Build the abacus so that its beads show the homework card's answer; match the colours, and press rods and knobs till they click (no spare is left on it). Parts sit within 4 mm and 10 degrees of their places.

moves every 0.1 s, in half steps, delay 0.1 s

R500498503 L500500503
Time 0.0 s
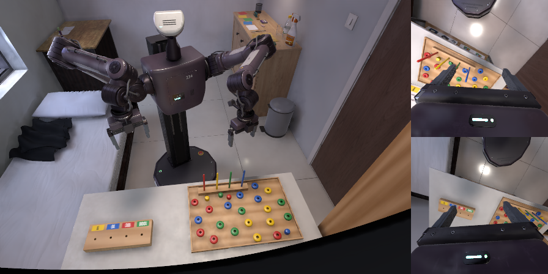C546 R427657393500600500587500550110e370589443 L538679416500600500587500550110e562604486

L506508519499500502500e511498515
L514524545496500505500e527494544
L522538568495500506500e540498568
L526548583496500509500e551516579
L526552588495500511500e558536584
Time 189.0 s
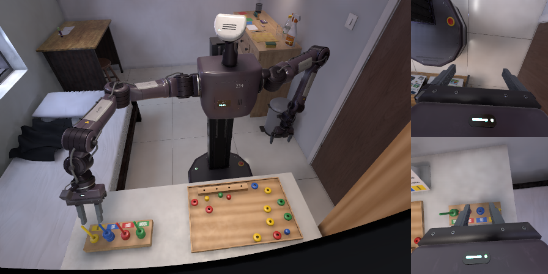C546 R404686326505586449400500491044e408630436 L620769496500600500599500512110e646633526

R602514502498498499500
R604514503
R601516504498500499500
R602516502
R602516502498498499500
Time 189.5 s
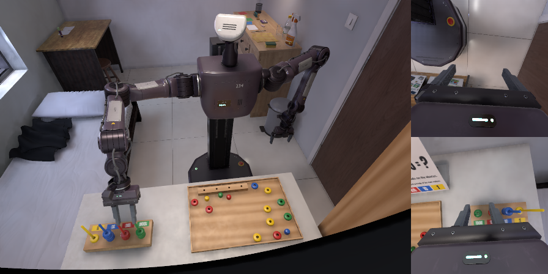C546 R434690327505585448400500491044e409630433 L620769496500600500599500512110e646633526

R602514502497498500500e524488470
R602516502
R602514502498500499500
R601516504498500499500
R601514504
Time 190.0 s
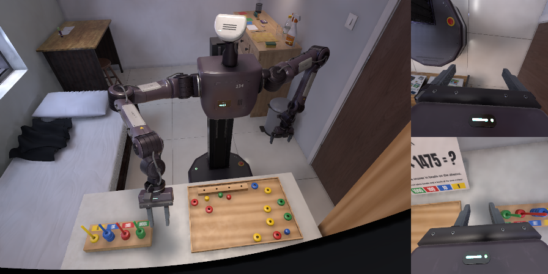C546 R463695327505584446400500490044e418628423 L620769496500600500599500512110e646633526

R601516504497498500500e549488456
R602516502
R599514503498500499500
R599514503497500498500
R599516503
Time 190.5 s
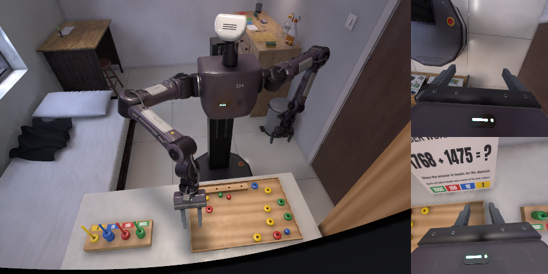C546 R491700328506583445401500490044e433626411 L621769496500600500599500513110e646633526

R601516504
R599516503497500500500
R599516503e585504468
R599514503498498499500e589504473
R599516503498498499500
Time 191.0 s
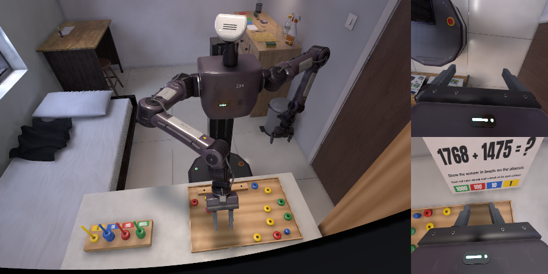C546 R520705328506582444401500489044e455627402 L621769496500600500599500513110e646633526

R599522503497500500500
R594532504497500500500
R586544503
R568554502
R543560502498500499500
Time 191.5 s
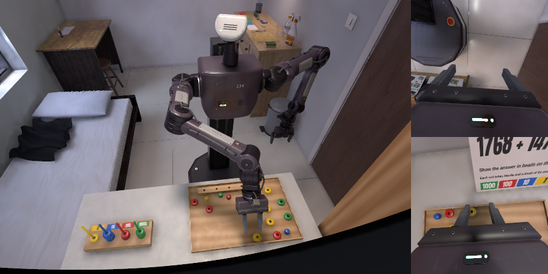C546 R546714329506582443401500489044e479636399 L621770496500600500599500512110e646633526

R520554502
R506540502
R499524502498498499500
hold
hold
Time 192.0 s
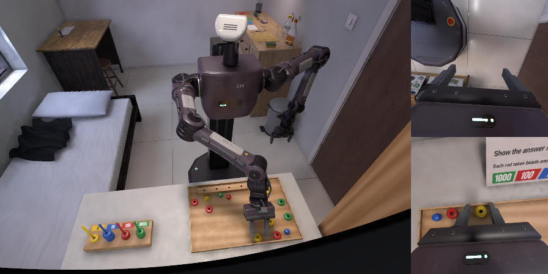C546 R551726329507581442401500489044e483642399 L621769496500600500599500512110e646633526

hold
hold
hold
R494500501
hold
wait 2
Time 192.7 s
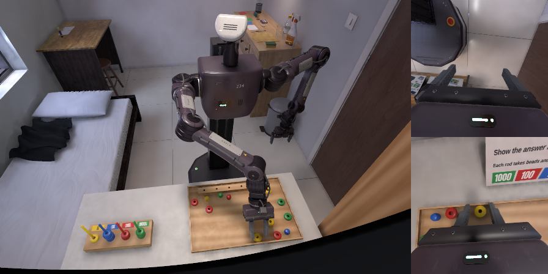C546 R550726328507581442401500488044e482642399 L621769496500600500599500512110e646633526

R496518502
R493536503500502500500
R496536502
R497526500
R496512502
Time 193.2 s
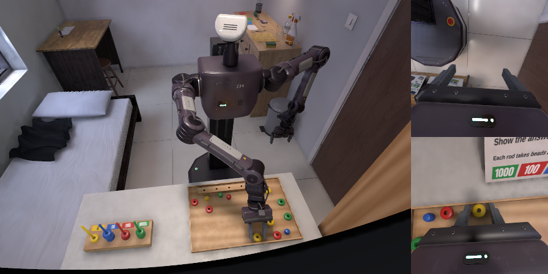C546 R550733329506581442401500489044e484646399 L621769496500600500599500512110e646633526

R498502503498500499500
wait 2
R499498502500500500460
R499498502500500500460
R499498502500500500460
hold
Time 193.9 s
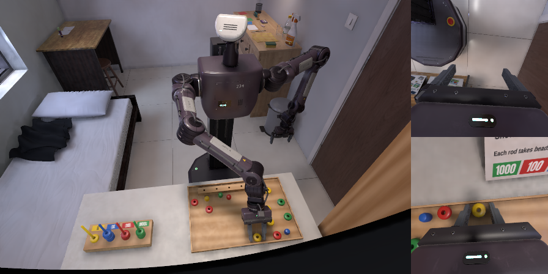C546 R550734329506581442401500489044e483646399 L621769496500600500599500513110e646633526

hold
R496498502500500500468
R496494502
R490468500
R477440501e476456500
